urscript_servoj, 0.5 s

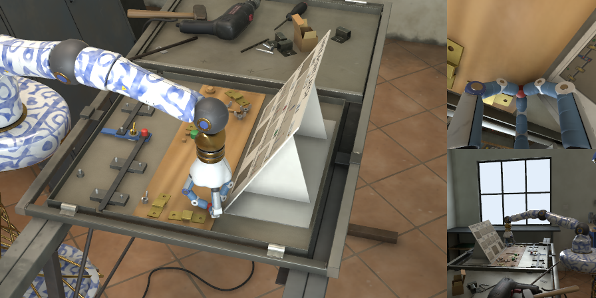R joints 25 66 28 42 -26 76 -6, 679 -169 912, 1 0 -100, 100 0 1, 11, tips 0 -14 131, 11 6 132, -12 7 131. Torso joints 542. Base. Camera 1014 -1362 2024, -20 77 -61, 97 26 1
servoj([0.4297, 1.1558, 0.4841, 0.7253, -0.4551, 1.3268, -0.1074])
rq_move(236)
set_thumb([0.000, -0.014, 0.131])
set_index([0.011, 0.006, 0.132])
set_middle([-0.012, 0.007, 0.131])
set_torso([0.542])
set_base([0.000, 0.000, 0.0000])

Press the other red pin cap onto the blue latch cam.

servoj([0.4983, 0.9677, 0.5432, 1.0403, -0.4687, 1.2376, -0.0086])
rq_move(255)
set_thumb([0.000, -0.008, 0.128])
set_index([0.002, 0.001, 0.126])
set_middle([-0.003, 0.002, 0.126])
